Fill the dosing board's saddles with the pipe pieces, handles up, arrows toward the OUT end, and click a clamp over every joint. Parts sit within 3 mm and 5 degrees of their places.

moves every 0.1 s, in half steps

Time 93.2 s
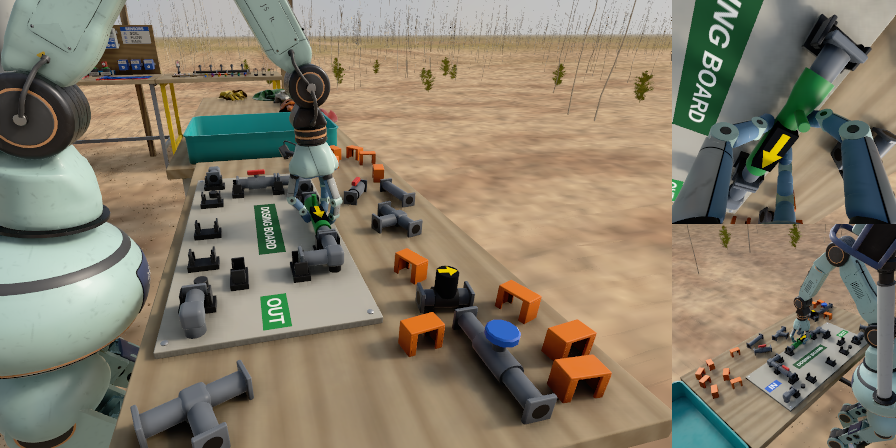C526 R488584434505600502597495524040t500479648i527517647m473517647e438450419

hold
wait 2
Rt500502500i500499500m500499500
R502500501t500501500i499500500m501500500
Rt500498500i502501500m498501500
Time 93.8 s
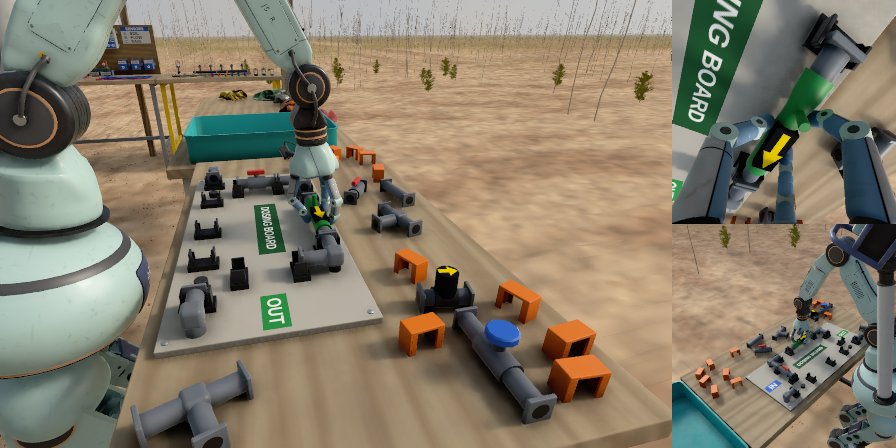C526 R488584434505600502597495524042t500478648i527518647m473519647e438450419

R503500500t500496499i504501500m496501500
R504500501t500484499i510504500m490503500
Rt500478498i514506499m486505499
R502500501t500485498i508503499m492503499
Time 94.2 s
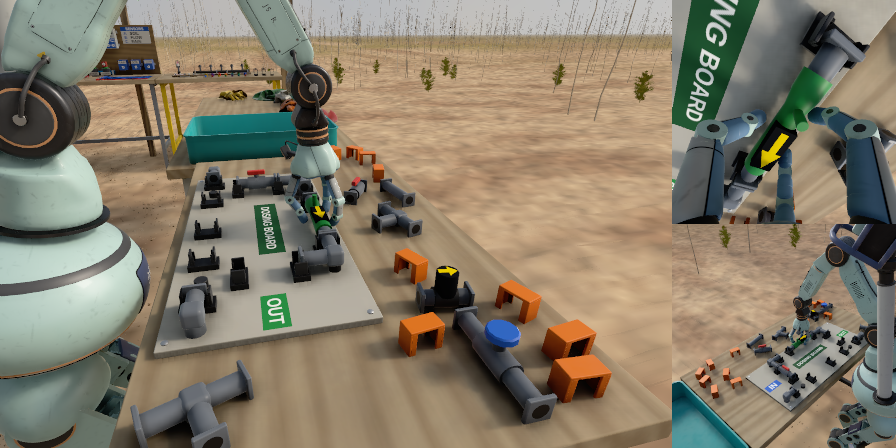C526 R489584434505600502597495524063t500464647i535521647m465522647e438450419

Rt500495499i501500499m499499499
R503496500i496497500m504497500
R503490500
R500476500t500501500
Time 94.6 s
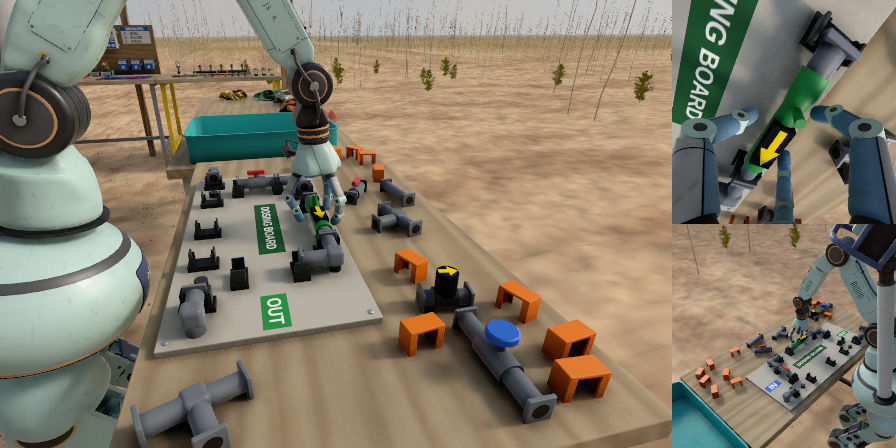C526 R490583434505600502597495524066t500459646i536521646m464521647e437449419

R500460500498502499500
R504452501500504500500
R515452504500510503500
R538462508500522503500
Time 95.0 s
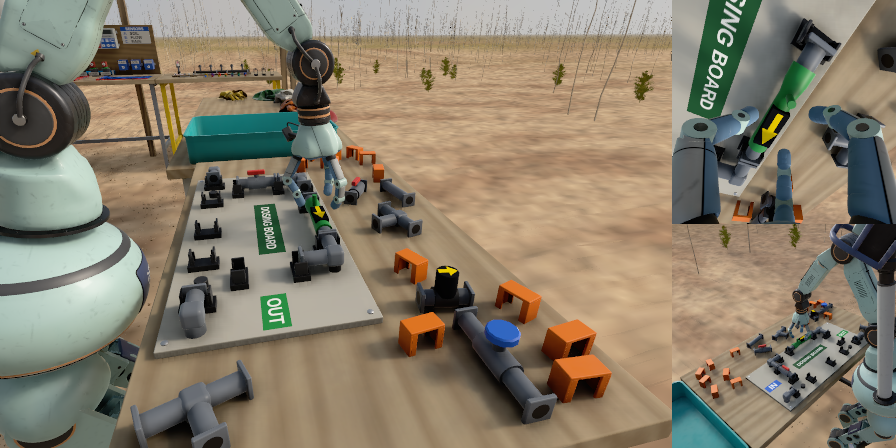C526 R490575434505600502597495522065t500459646i535520647m465520647e432446417

R561470514500534503500
R578480518500542503500
R587488520500548503500
R593496520502552504500
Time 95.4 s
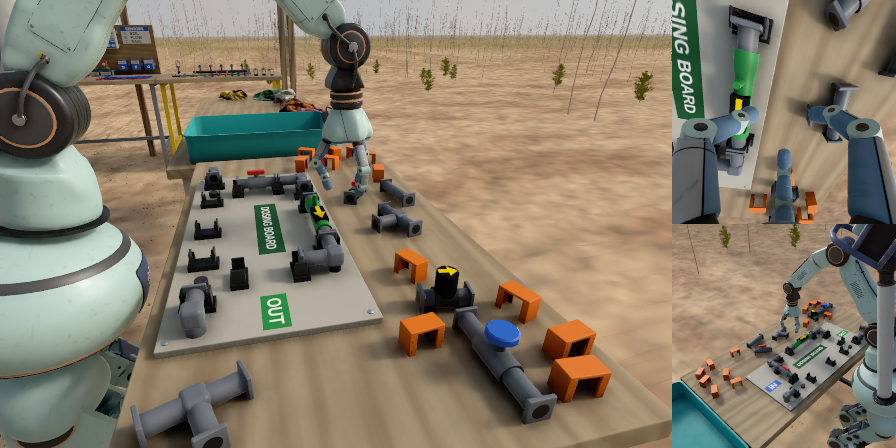C526 R507569438503600501599497490065t500459646i535520647m465520647e440451419

R590502520502552504500
R586512519500548503500
R578520518500544500500
R558528514500532500500
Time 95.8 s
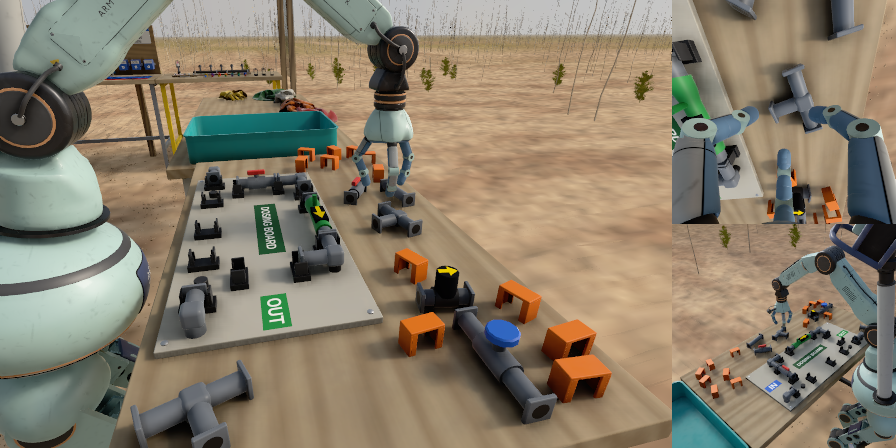C526 R523571442500600500591500458065t500459646i535520647m465520647e453463422

R536532509500520500500
R517530504501510498500
R504522501
R498512499
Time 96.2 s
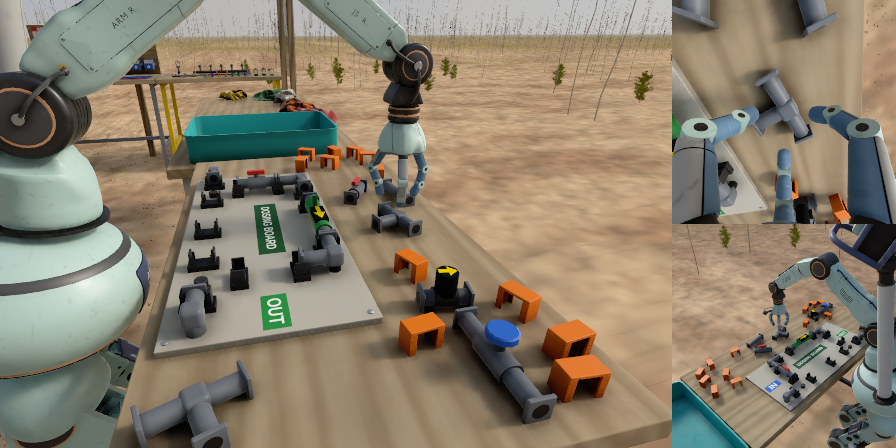C526 R530577443500600501584501446065t500459646i535520647m465520647e458469423

R500506500
hold
hold
hold
R500508500t500504500i496498500m504497500
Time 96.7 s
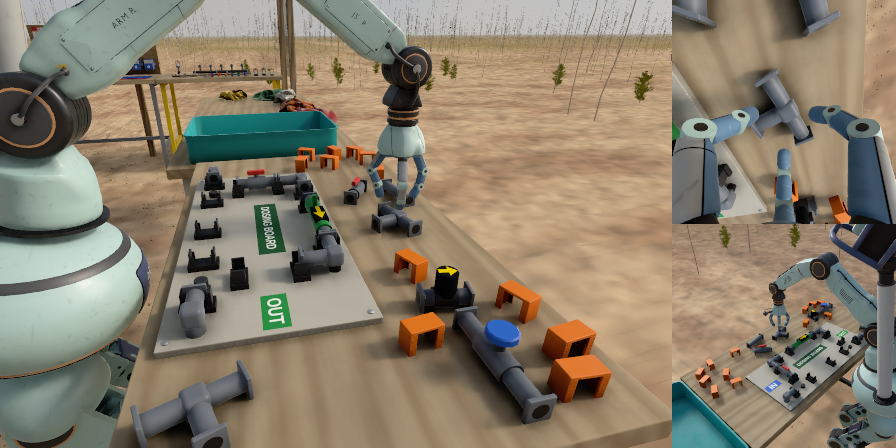C526 R530578443500600501584500446065t500459646i535520647m465520647e458470423

R502520501
R502532501497500500500t500504500i496498500m504497500
R502540501t500504500i496498500m505498500
R501542498t500504500i496498500m505498500
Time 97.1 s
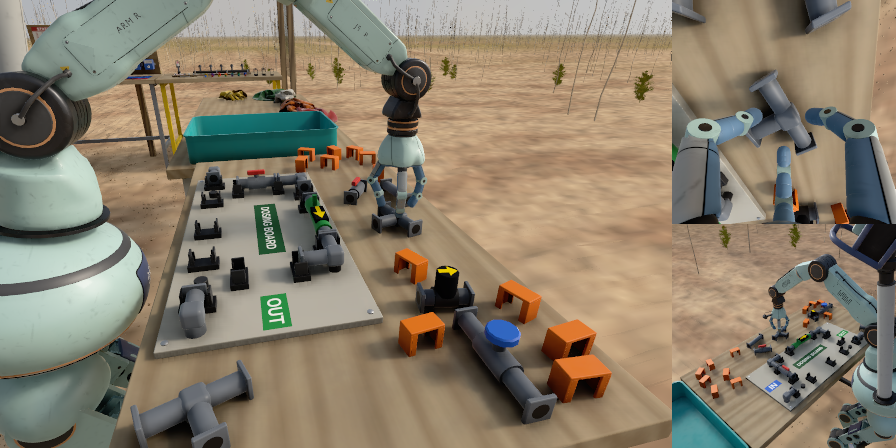C526 R530584443500600500584500447055t500464646i531518647m470517647e461473424

R501538498t500504500i496498500m505498500
R500526500t500504500i496498500m504497500
R499516502t500504500i496498500m504497500
R500510500t500504500i496497500m504497500
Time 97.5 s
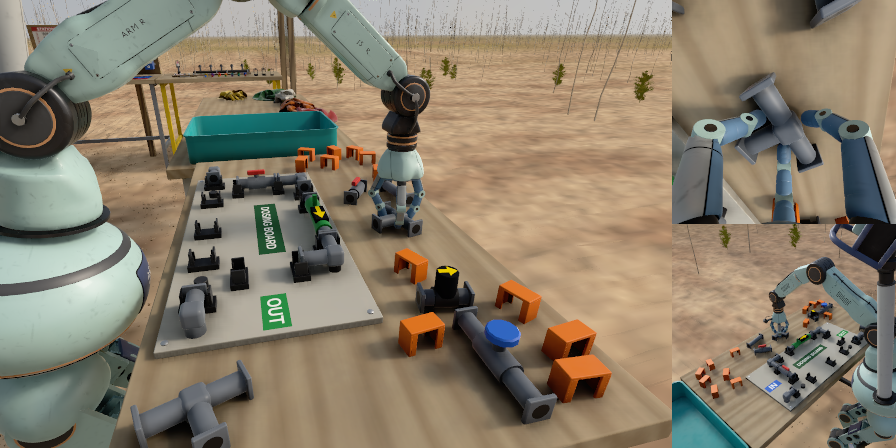C526 R530590443500600500584500446045t500468646i527516647m475515647e463476425

Rt500504500i496497500m505498500
Rt500504500i496497500m505498500
Rt500504500i500501500m501500500
Rt500505500
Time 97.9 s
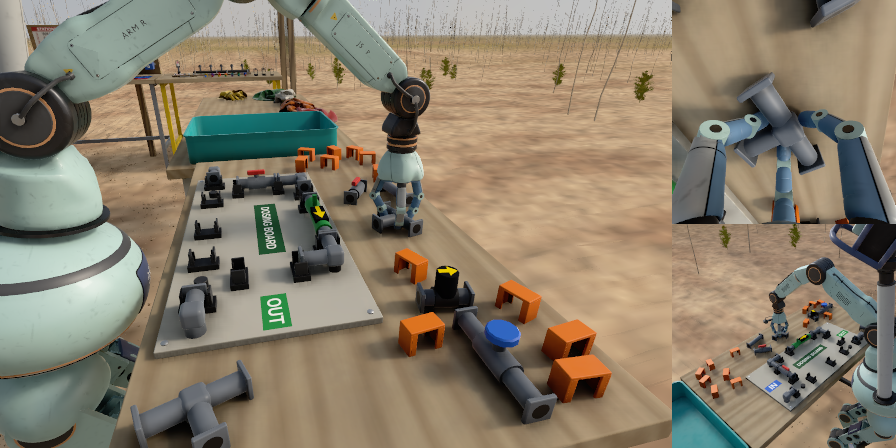C526 R531591443500600500584500446037t500473647i524514647m478512647e463476425

Rt500505500i500500499
Rt500505500
Rt500505500
Rt500504498i495496498m505497498
Rt500510495i485491494m515492493
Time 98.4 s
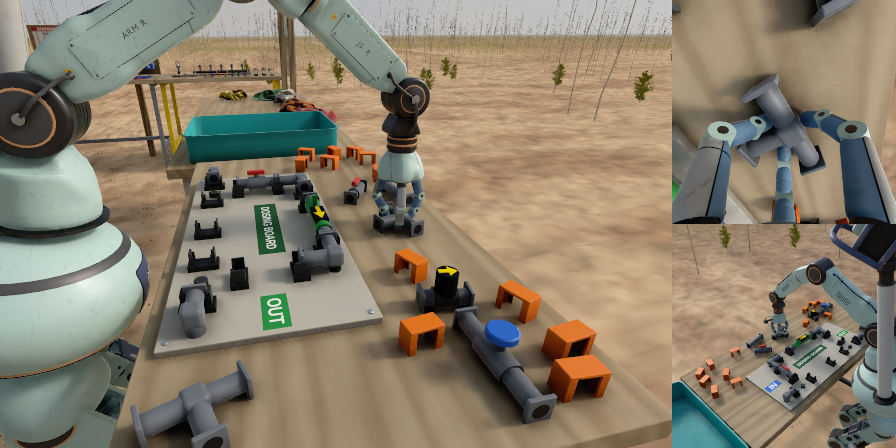C526 R531591443500600500584500446034t500478647i525515646m479512646e463476425

Rt500516491i476486488m523487487
R500496500t500518491i474485487m523487487
R499488502
R494472501500496500500
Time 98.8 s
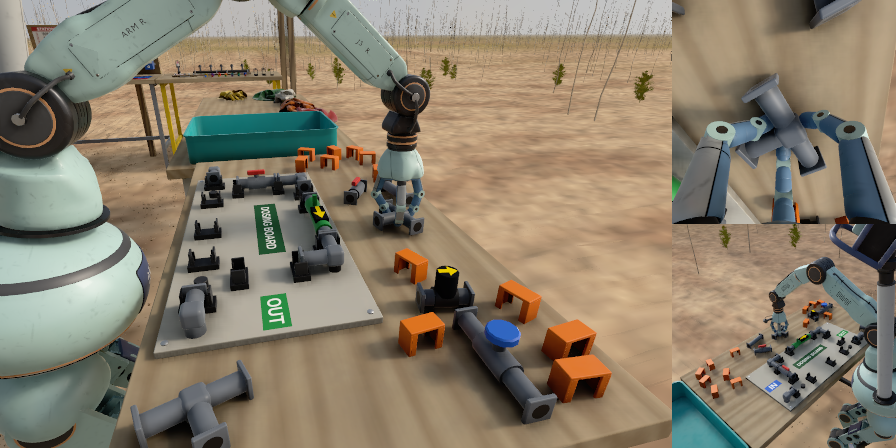C526 R530589443500600500585500447031t500479645i524514646m480510646e462476425

R487456503500492500500m523489488
R471438510500478500500
R453430516498464499500
R437436520497452497500
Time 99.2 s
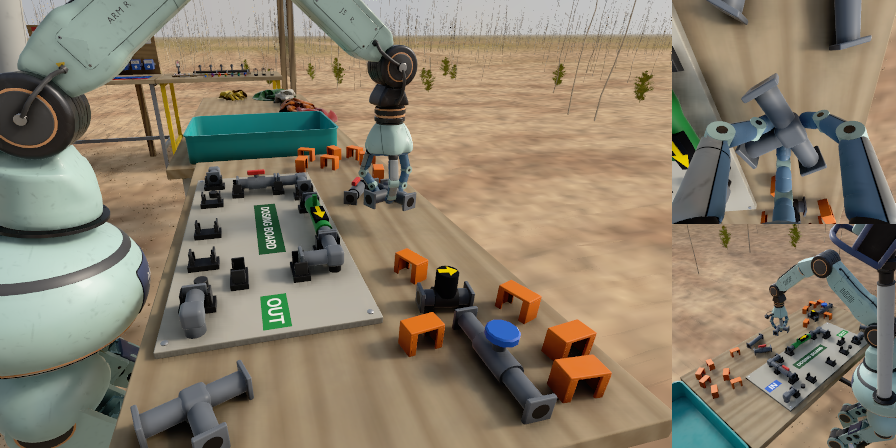C526 R523576446502600499594498465031t500479645i524514646m480510646e455466424

R426446524497444497500
R421456526496440499500
R420462527496440499500
R419470529496438499500m523490487
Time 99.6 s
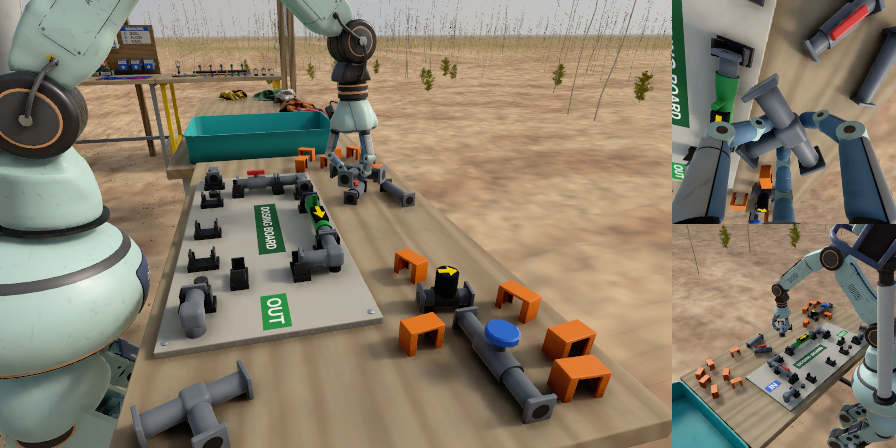C526 R506567452505600498599496510031t500479645i524514646m481510646e441453425

R417474528496438499500
R419480526494438501500
R417482528494438501500
R417484528494438501500
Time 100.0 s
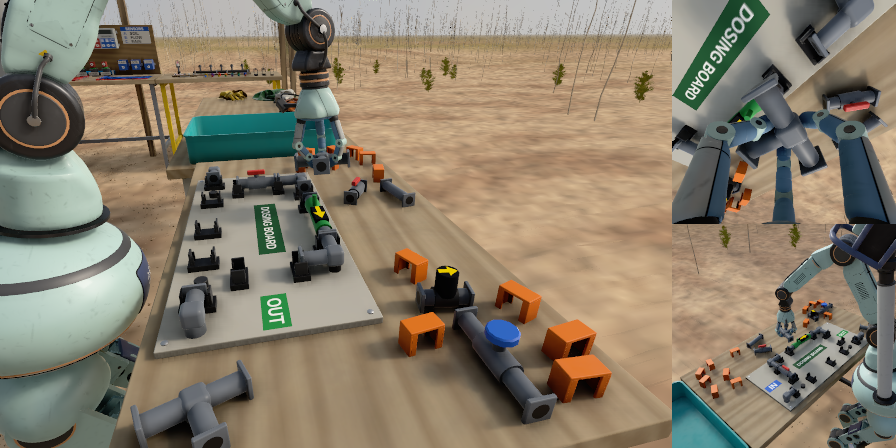C526 R488562458507600497584496554031t500480645i524514646m481511645e428445424

R417486528494436501500m523491488
R417490528494436501500
R417492528492436501500
R416494529492436501500
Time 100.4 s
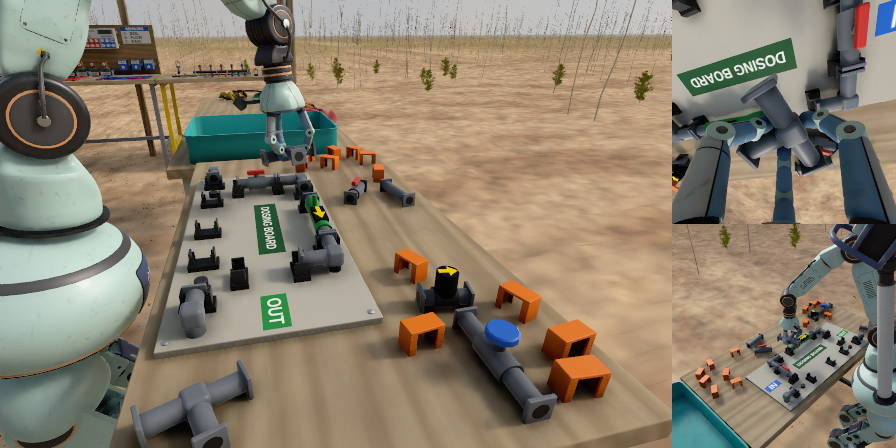C526 R470560464510599495548500588031t500480645i524514646m481511645e417440422

R417496528493438502500
R417498528493438502500
R417500528492438501500
R416504529490436502500
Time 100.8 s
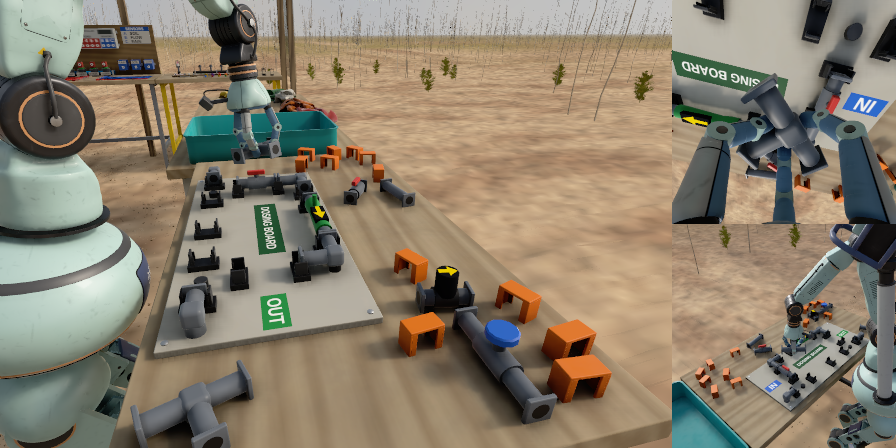C526 R452560470512599494502506600031t500480645i524514646m481511645e410438421

R417506528490438502500
R417510528490438502500
R417514528490438502500
R420520527490440502500
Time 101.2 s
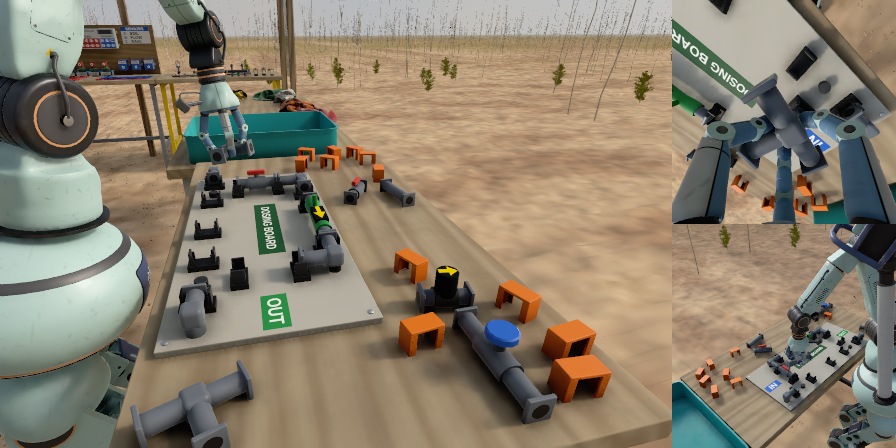C526 R436562475514599493462512592031t500480645i524514646m481511645e407437422

R427526525490444502500
R446532518493460502500
R465536510496474502500
R483532504
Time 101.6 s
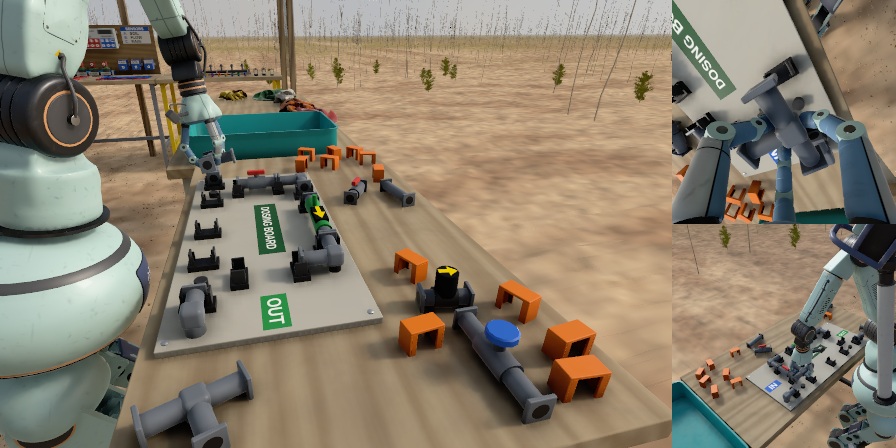C526 R424569479516598491435517574031t500480645i524514646m481511645e406439430

R495524503500496503500t501516493i475486486m523491488
R500514500
hold
hold
R500498500
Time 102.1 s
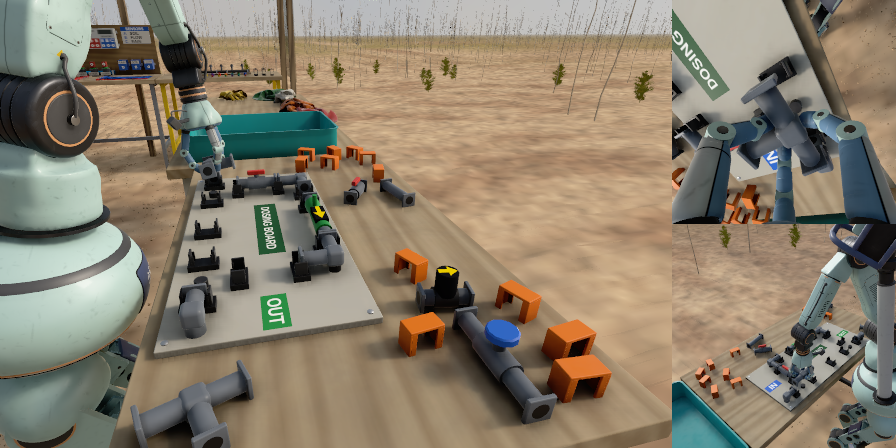C526 R423572480515599492433516573031t500480646i524514646m481512645e407441433

hold
hold
R501502498504502501500
R502506494510504500500
R502514494513502497500
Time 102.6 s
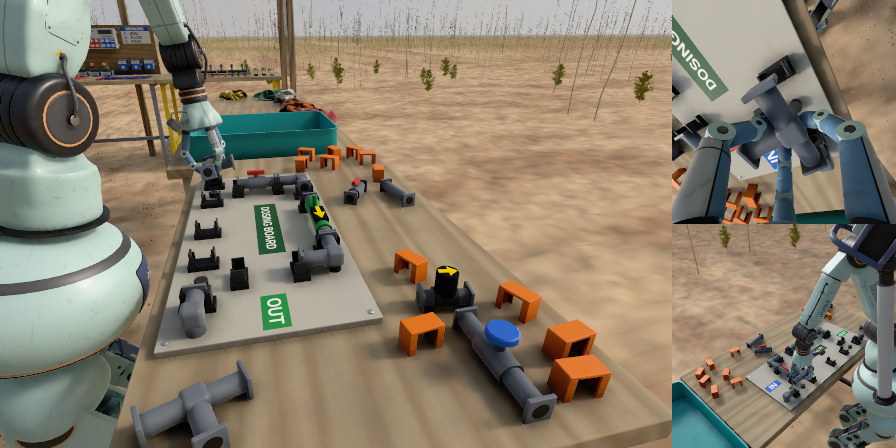C526 R423573480515599494434514574031t500480646i524514646m481512645e407440431

R498520496514500496500
R497524500513500497500
R496524502510500498500
R494516501t501515493i474486486m523491489
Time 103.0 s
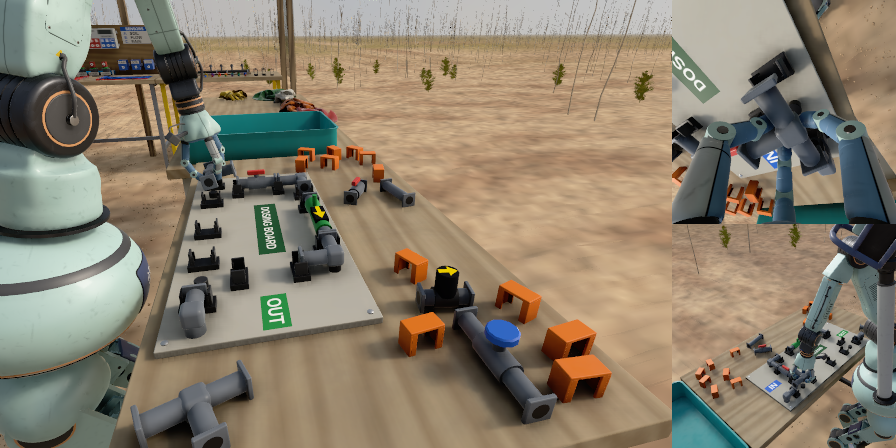C526 R423578479517598504435508575031t500480646i524514646m481512645e407441433

R493508502
R497504503496500505500
R499504504491500508500
R502504504488500511500
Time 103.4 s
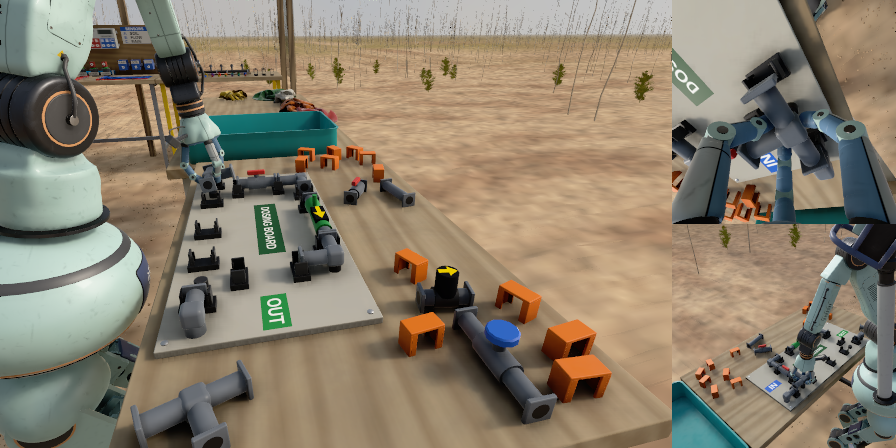C526 R422579480514599501434509575031t500480646i524514646m481511646e408442435

R502506504488502511500
R500506503493500512500
R502508501499500514500
R503516500503500513500t501516493i472487485m522493489
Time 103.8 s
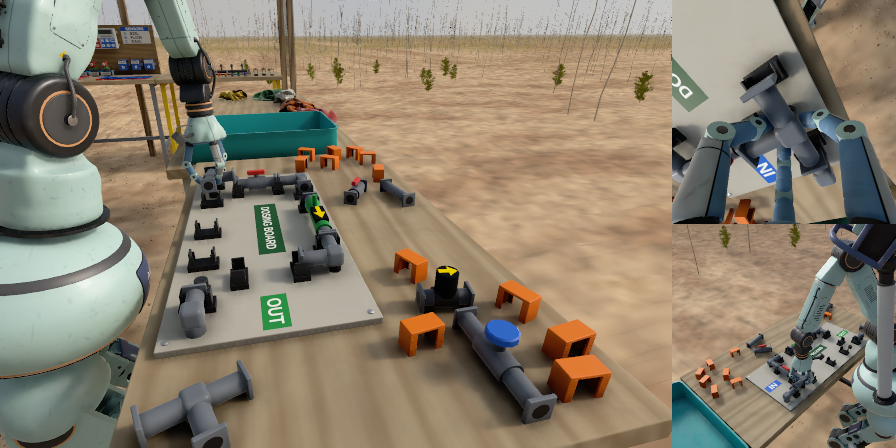C526 R422581480505600496434506575031t500479646i524513646m481511646e410444437

R503524500504500511500
R503522500504500511500t501516493i473487486m522492489
R503514500504500508500t501516493
R501506498502500504500t501516493
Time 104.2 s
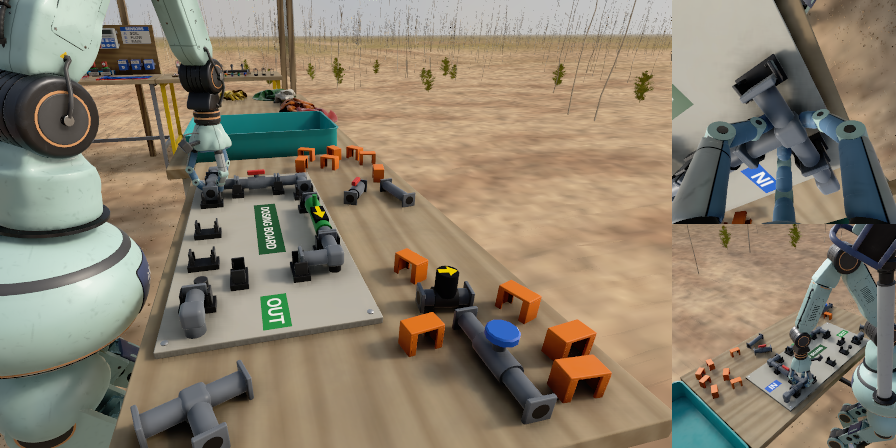C526 R423585480497600499434499575031t500479646i524514646m481511646e414446440

Rt501516493
Rt501515493
R500500500t501515493
Rt501515493
Rt501515493
Rt501515493
Rt501515493
Rt501511495i479490490m517494492
Rt500504499i493496498m506498498
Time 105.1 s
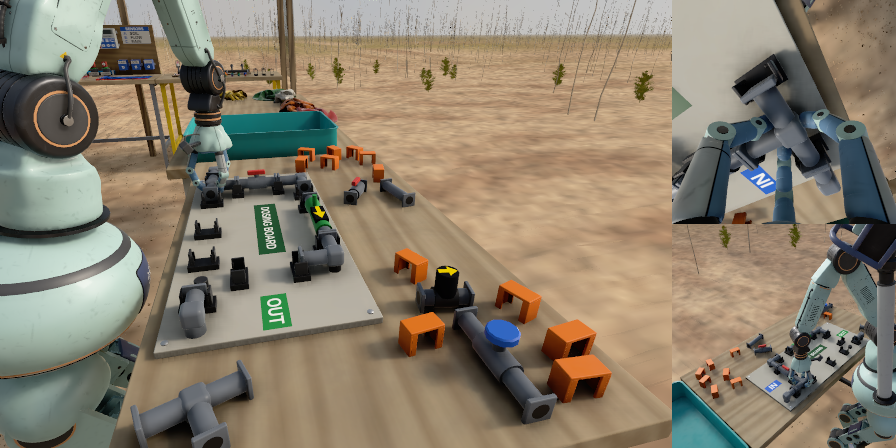C526 R423585480497600499434499575031t500479646i524514646m481511646e414446440

Rt500499500i501500500m499500500
R500498500t500497500i502501500m497501500
Rt500495500i503502500m496502500
Rt500481500i513508500m485509500
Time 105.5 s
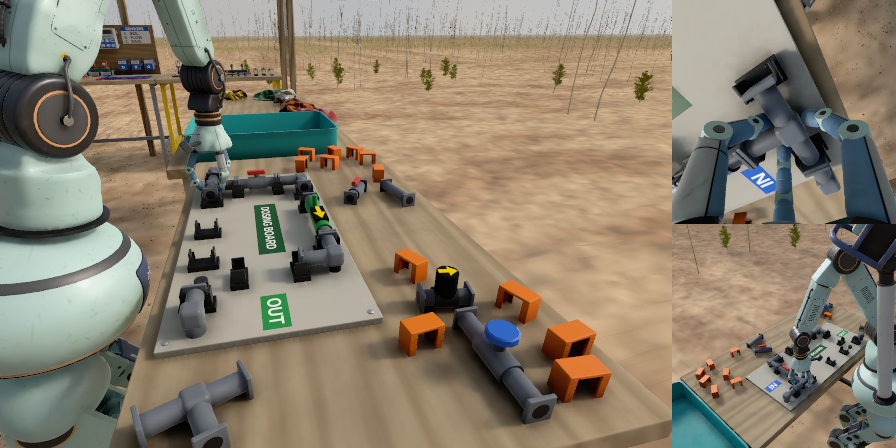C526 R423585480497600499434499575040t500475646i528516647m478513646e414446440

R500498500t500481500
R500496500t500488500i506504500m490506500
R500492500t500498500i499500500
R500476500t500501500
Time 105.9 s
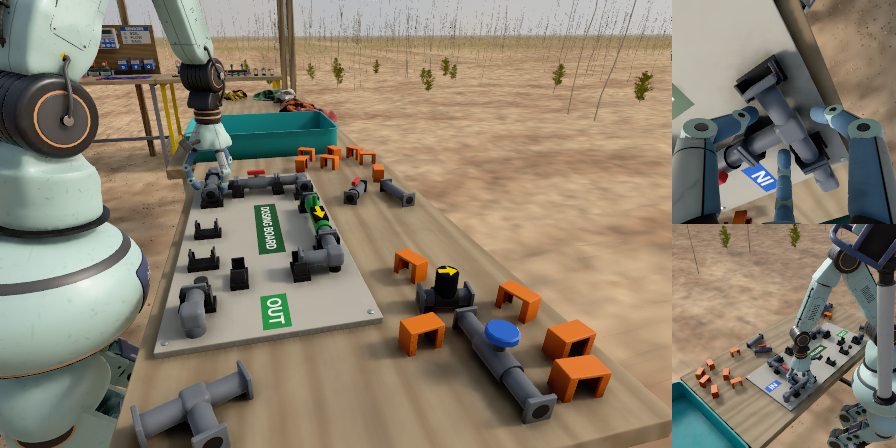C526 R423583480497600499434499575065t500460647i536521647m466520646e414445439

R506458499i498499500
R526444500500496500500
R549440504500492500500
R577446507500486500500
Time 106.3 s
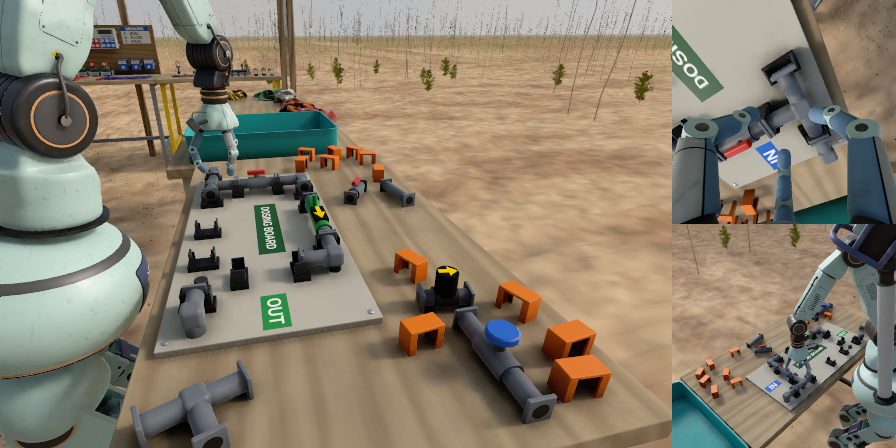C526 R431571480497600499431498572064t500460647i535520647m465520646e411441431

R603454507501482498500
R614468506501480498500
R619478507501478498500
R620486509500478497500
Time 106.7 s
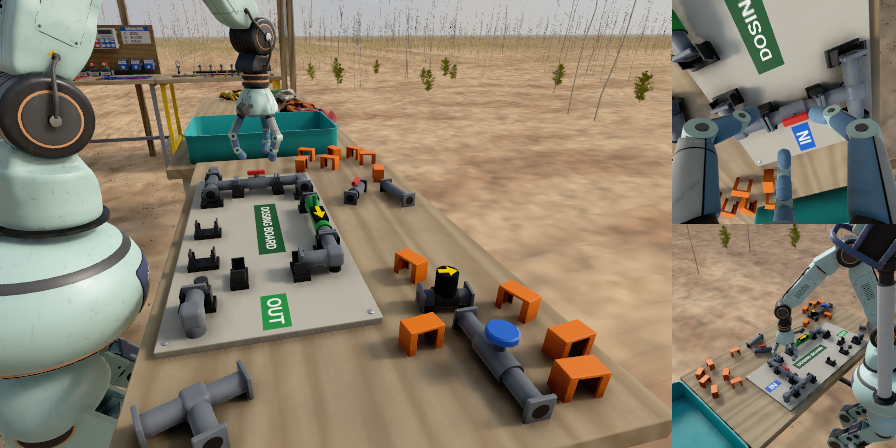C526 R452565481497600500421498562064t500460647i535520647m465520646e417443429

R620492509500480497500
R620498509500480497500
R620504509500478497500
R620510509500478497500
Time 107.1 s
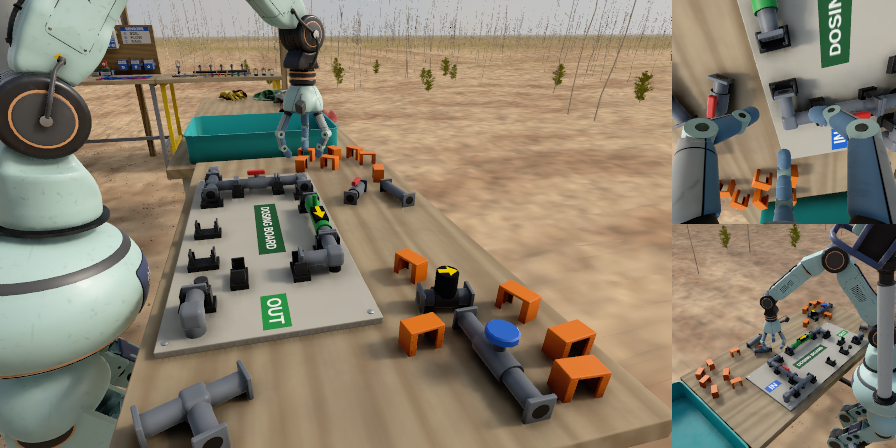C526 R482564483498600499412498547064t500460647i535520647m465520646e429450434

R619516510503480497500
R610528508503480497500
R599536506500482497500
R572544507500488497500
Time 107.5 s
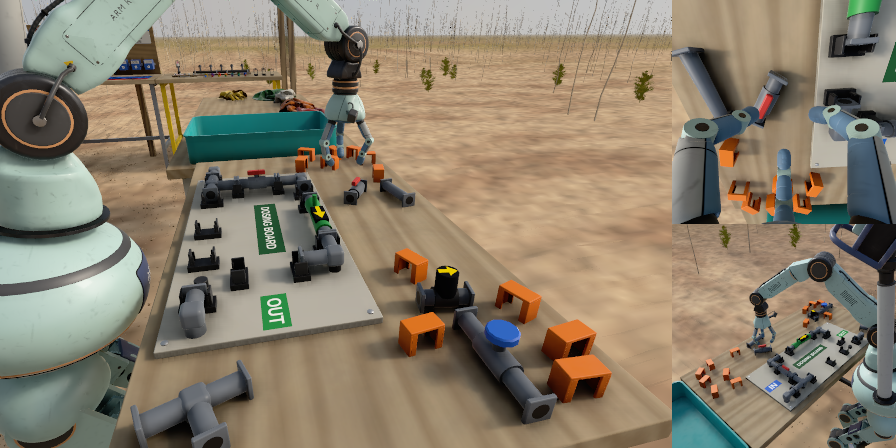C526 R502569484498600500406498535064t500460647i535520647m465520646e443462439

R542546506500494497500
R516536503
R504524501501498498500
R500514500
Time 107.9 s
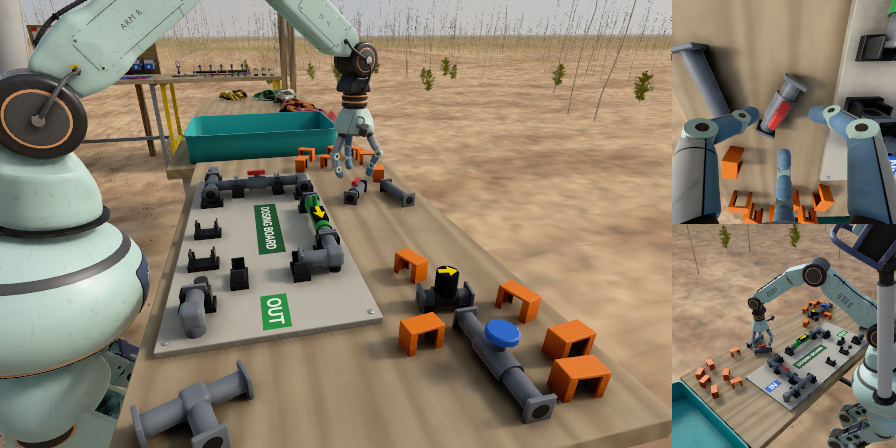C526 R508577485499600500405499532064t500460647i535520647m465520646e448469442

R500508500
hold
hold
hold
R498510499t500503500i496497499m503498500
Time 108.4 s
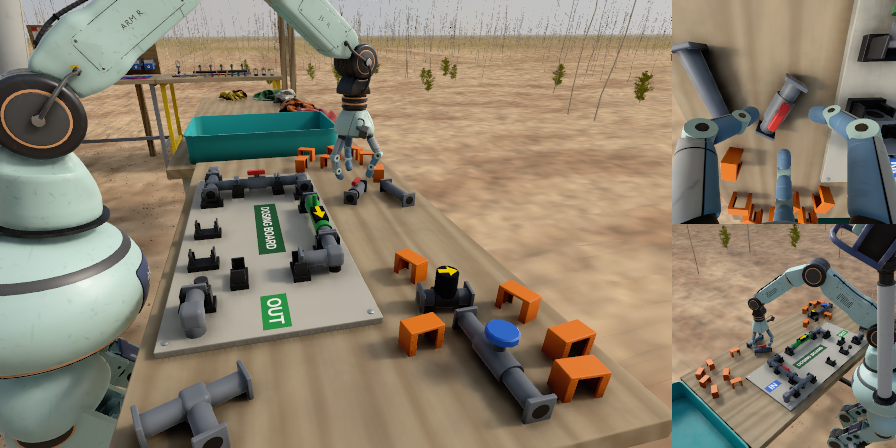C526 R508578485499600500405499532064t500460647i535520647m465520646e449469442

R497524500t500510498i487492496m512493497
R499538502t500504499i494497499m505497499
R500546500t500512497i486492496m514492496
R500544500t500496501i506503502m495503502
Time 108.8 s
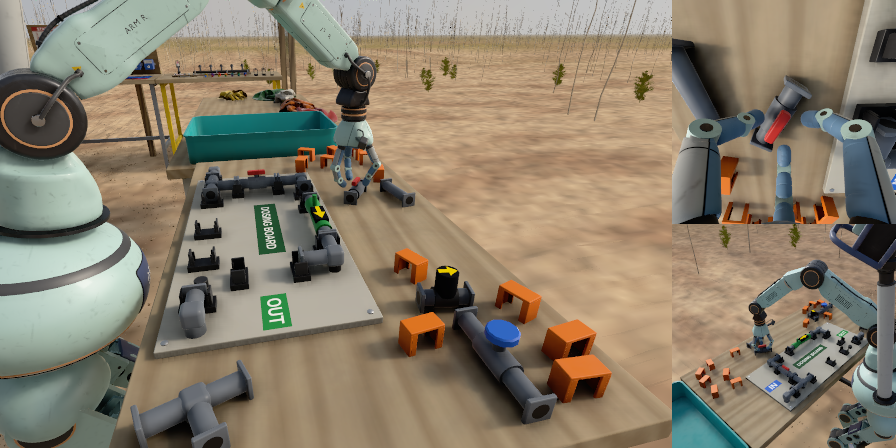C526 R508586485499600500405499532045t500467645i525515645m474515645e451472443

R500532500
R500520500t500493502
R500510500
R500504500
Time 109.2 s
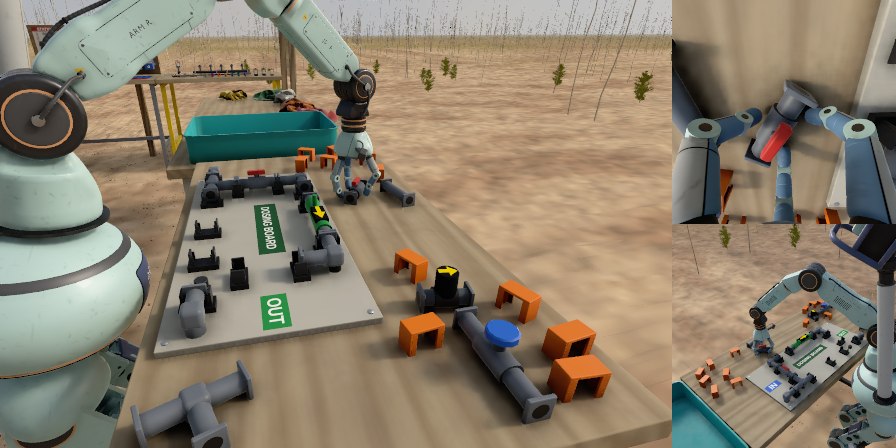C526 R508591485499600500405499532057t500463647i532518647m468518647e452475444

R500502500
hold
hold
Rt500510500i492496500m508495500
Rt500512500
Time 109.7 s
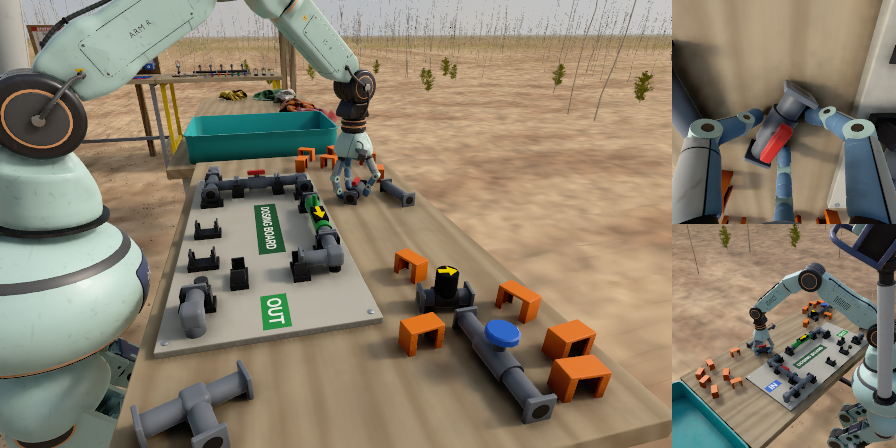C526 R508591485499600500405499532050t500468647i529516647m471517647e452475444

Rt500512500i492496500m508495500
Rt500509500
Rt500512499i493495499m506496499
Rt500515497i491493498m509494497
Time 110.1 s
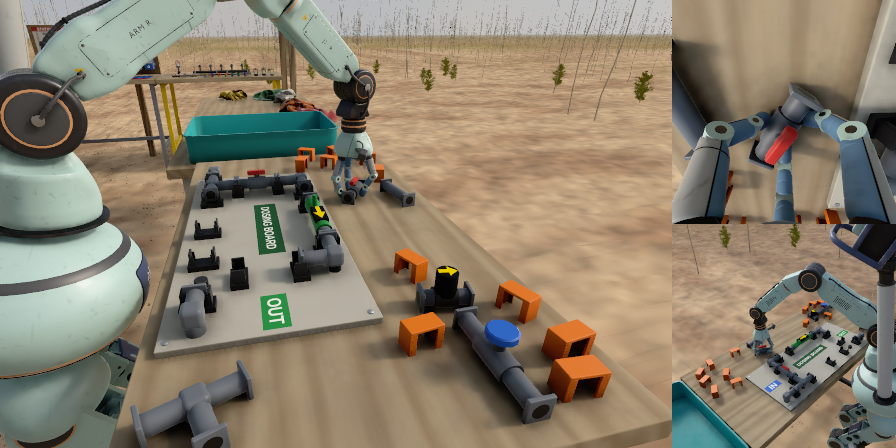C526 R508591485499600500405499532042t500475648i526517648m474516648e452475444

Rt500517495i491491497m511491496
Rt500517492i490489495m511490495
Rt500515492i490487495m510488495
Rt500513492i491486495m509487495
hold
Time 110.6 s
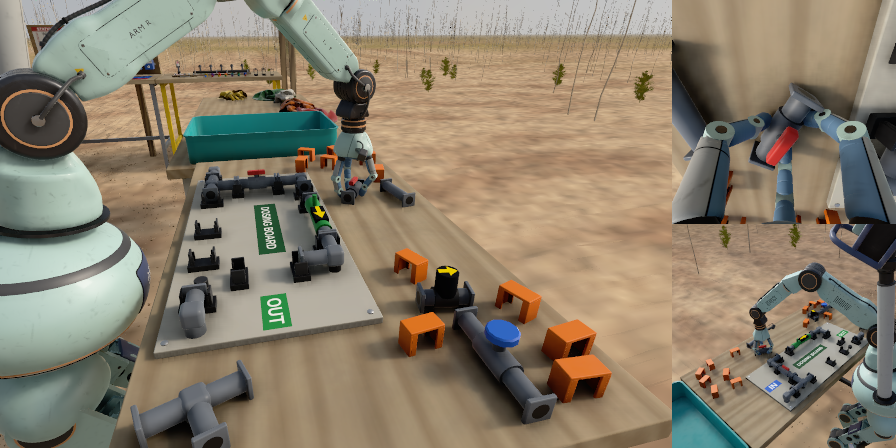C526 R508591485499600500405499532041t500475647i526516648m474516647e452475444

hold
R500496500
R500490500
R498472496500502500500
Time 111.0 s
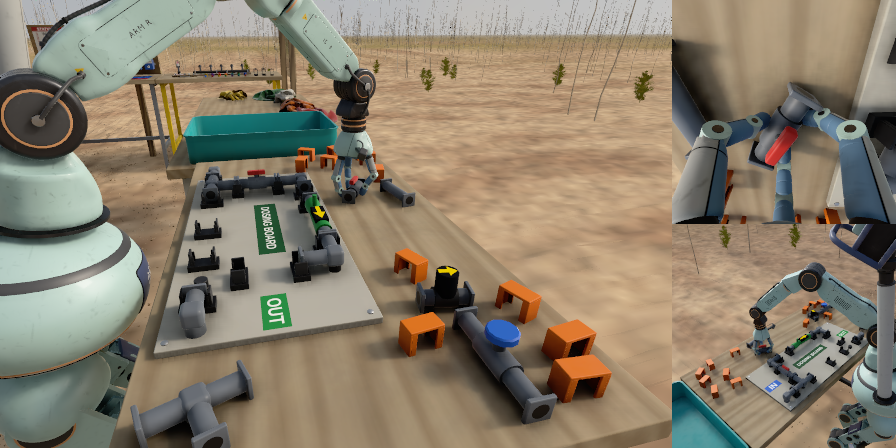C526 R508590485499600500405499532041t500474647i526514647m474515647e452475444

R495452488500504500500
R487430466500510503500
R478422442500518503500
R468426419500524503500
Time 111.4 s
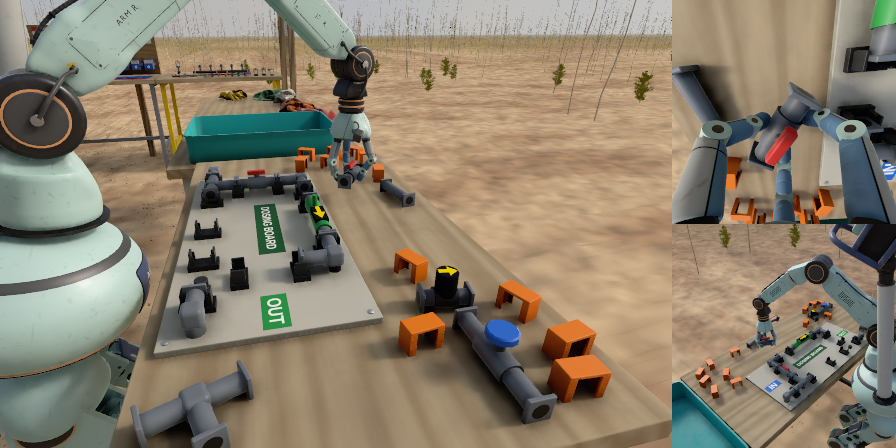C526 R505576478498600501408498539041t500474647i526514647m474515647e446464438

R461438403502528504500
R460450394501532506500
R458460390501534506500
R457470389501534506500
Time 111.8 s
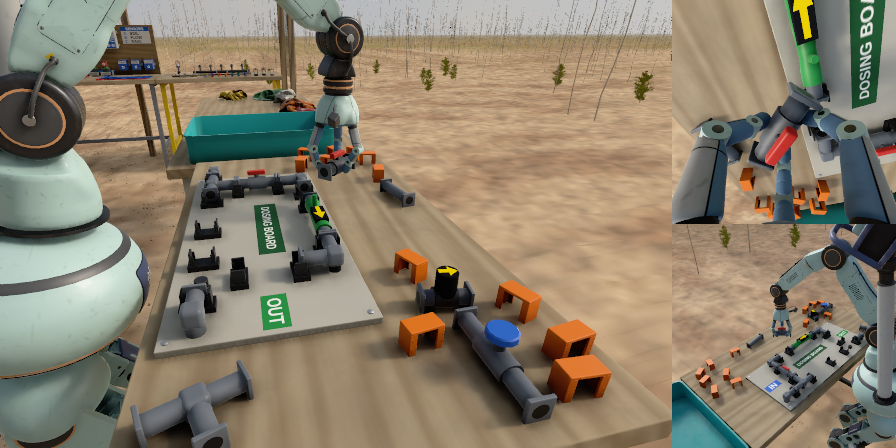C526 R498566459496600502418495556041t500474647i526514647m474515647e436450424

R457476386501534506500
R457484386499534507500
R457488386499534507500
R457494386498534506500
